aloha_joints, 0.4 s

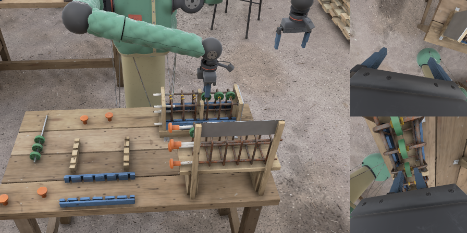R joints 111 5 -105 96 -71 75 -1, 663 233 193, 0 0 -100, 100 -5 0, 28. L joints 12 105 0 114 109 -95 23, 556 606 330, 0 0 -100, 0 -100 0, 110. Torso joints 611. Base. Camera 1837 -66 1154, -73 10 -68, 13 99 2
[0.213, 1.835, 0.007, 1.993, 1.894, -1.661, 0.410, 1.00, 1.931, 0.090, -1.840, 1.676, -1.235, 1.310, -0.025, 0.26, 0.611, 0.000, 0.000, 0.000]

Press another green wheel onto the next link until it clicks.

[0.210, 1.836, 0.010, 1.994, 1.895, -1.660, 0.411, 1.00, 1.964, 0.197, -1.823, 1.765, -1.224, 1.338, -0.041, 0.26, 0.611, 0.000, 0.000, 0.000]
